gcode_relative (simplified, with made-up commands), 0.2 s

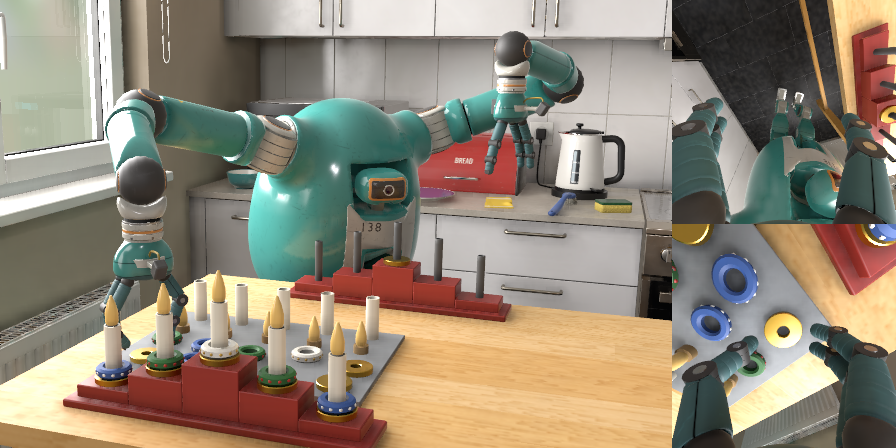R 361 -667 51, 0 0 -100, -6 -100 1, 57, tips 0 -38 146, 12 37 147, -12 37 147. L 350 155 251, 1 0 -100, 19 -98 0, 126, tips 0 75 145, 12 -74 147, -12 -74 147. Base. Camera 1485 -1167 467, -78 60 -20, 61 79 1

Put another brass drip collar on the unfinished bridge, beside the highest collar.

T1 G91 G1 X0.1 Y0.4 Z-3.7 A0.0 B0.0 C0.0 S57.8
